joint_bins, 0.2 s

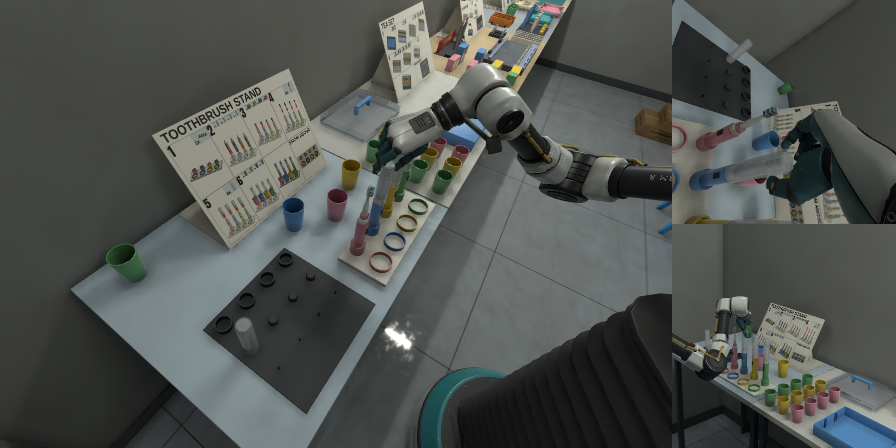R joints 25 47 110 52 -76 -20, 544 -403 225, 29 -18 -94, 84 52 16, 25, tips 15 19 125, 15 75 126, 7 43 73, -10 41 61, -22 40 56. Torso joints 341. Base. Camera 656 128 643, -2 -65 -76, -100 -6 8

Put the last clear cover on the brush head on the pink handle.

131 128 128 129 125 128 76 128 125 128 128 130 128 128 128 128 128 128 129 128 128 128 128 128 128 128
